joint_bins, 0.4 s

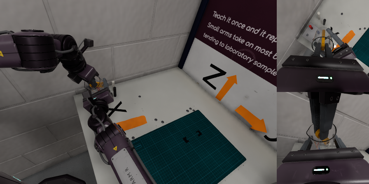R joints -15 113 18 138 5 -22 -97, 525 -121 949, 84 54 -7, 52 -75 42, 70. L joints 151 -11 -115 68 -68 49 -21, 497 -119 982, 35 -9 -93, -24 -97 0, 14. Torso joints 436. Camera 149 -392 1378, 68 14 -72, 29 -95 9

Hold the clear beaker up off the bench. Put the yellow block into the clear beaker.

128 128 128 128 128 128 128 142 127 128 128 128 129 127 128 1 128
